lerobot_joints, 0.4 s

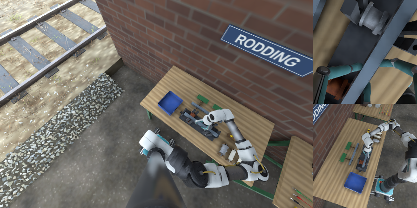R joints 66 55 -78 109 -106 87 54, 436 -198 96, 0 0 -100, -100 0 0, 41, tips 0 -11 202, 27 21 200, -27 21 200. Torso joints 470. Base. Camera 24 24 1119, 28 23 -93, 61 -79 -1
{"j1.pos": 66.4, "j2.pos": 54.9, "j3.pos": -78.1, "j4.pos": 109.4, "j5.pos": -105.5, "j6.pos": 87.3, "j7.pos": 53.5, "grip.pos": 23, "thumb_x.pos": 0.0, "thumb_y.pos": -11.3, "thumb_z.pos": 201.6, "index_x.pos": 26.8, "index_y.pos": 21.5, "index_z.pos": 199.9, "middle_x.pos": -27.0, "middle_y.pos": 21.4, "middle_z.pos": 199.8, "t1.pos": 469.8, "forward.pos": 0.0, "left.pos": 0.0, "turn_left.pos": 0.0}

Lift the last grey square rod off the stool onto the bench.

{"j1.pos": 72.5, "j2.pos": 52.1, "j3.pos": -74.7, "j4.pos": 104.0, "j5.pos": -100.4, "j6.pos": 93.9, "j7.pos": 50.1, "grip.pos": 15, "thumb_x.pos": 0.0, "thumb_y.pos": 5.6, "thumb_z.pos": 195.8, "index_x.pos": 25.8, "index_y.pos": 11.5, "index_z.pos": 198.9, "middle_x.pos": -26.0, "middle_y.pos": 11.5, "middle_z.pos": 198.7, "t1.pos": 470.1, "forward.pos": 0.1, "left.pos": 0.1, "turn_left.pos": 0.0}
